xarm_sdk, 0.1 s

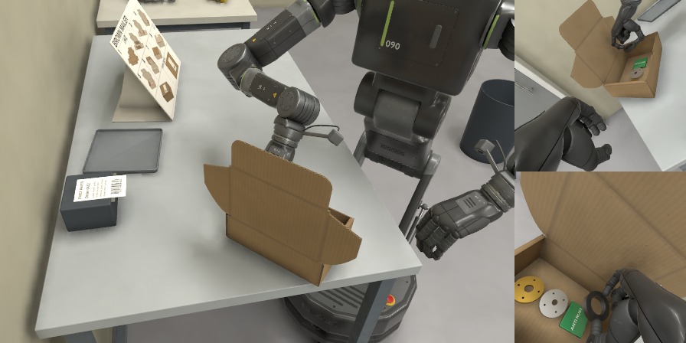R 483 -107 897, 0 0 -100, 100 2 0, 25, tips 16 20 106, 16 75 108, 6 45 63, -10 42 56, -22 42 51. L 424 225 938, 7 -8 -99, -72 69 -11, 21, tips 15 -29 124, 21 -65 125, 4 -65 125, -12 -66 121, -27 -68 109. Base. Camera 1062 210 1551, -64 -40 -65, -56 83 4
right.set_servo_cartesian([483.1, -106.7, 896.6, -180.0, 0.2, 91.0])
right.set_gripper_position(223)
right.move_thumb(16.0, 19.7, 106.5)
right.move_index(16.2, 75.2, 107.7)
right.move_middle(6.1, 44.5, 62.6)
right.move_ring(-9.8, 42.4, 56.1)
right.move_little(-21.9, 41.6, 51.2)
left.set_servo_cartesian([424.0, 224.7, 937.7, -173.9, -0.2, -133.8])
left.set_gripper_position(189)
left.move_thumb(14.5, -28.7, 124.1)
left.move_index(20.6, -65.1, 125.1)
left.move_middle(4.2, -64.9, 125.4)
left.move_ring(-12.2, -65.6, 121.2)
left.move_little(-27.3, -67.6, 109.1)
base.move(0.0, 0.0, 0.0)

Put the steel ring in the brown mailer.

right.set_servo_cartesian([483.0, -106.4, 857.3, -180.0, 0.1, 91.0])
right.set_gripper_position(91)
right.move_thumb(16.2, 25.9, 104.5)
right.move_index(17.4, 67.5, 105.4)
right.move_middle(6.1, 44.5, 62.5)
right.move_ring(-10.0, 41.7, 56.2)
right.move_little(-21.2, 40.7, 51.9)
left.set_servo_cartesian([424.0, 224.6, 937.6, -173.9, -0.1, -133.8])
left.set_gripper_position(192)
left.move_thumb(14.5, -28.8, 124.4)
left.move_index(20.6, -65.4, 125.2)
left.move_middle(4.2, -65.7, 125.2)
left.move_little(-27.3, -66.8, 109.0)
base.move(-0.2, 0.0, 0.0)
